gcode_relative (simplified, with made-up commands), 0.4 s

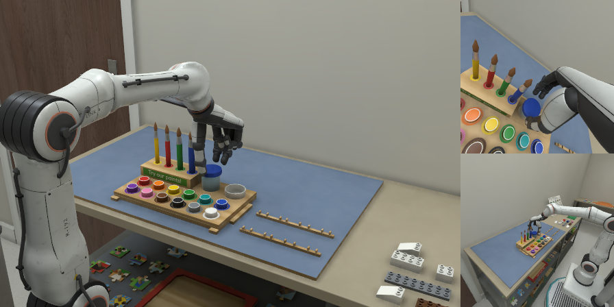R 601 -32 103, 0 1 -100, 99 -11 0, 64, tips 21 23 177, 34 109 178, 9 109 178, -14 57 94, -31 56 84. Base. Camera -509 -580 677, 84 37 -41, 41 -91 1

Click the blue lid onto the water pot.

G91 G1 X-1.0 Y-1.0 Z9.1 A-0.1 B0.5 C0.0 S40.5
M100 (thumb) 0.3 13.6 0.0
M100 (index) 0.0 -11.9 0.1
M100 (middle) 0.0 -12.8 0.0
M100 (little) 0.6 -1.1 0.9
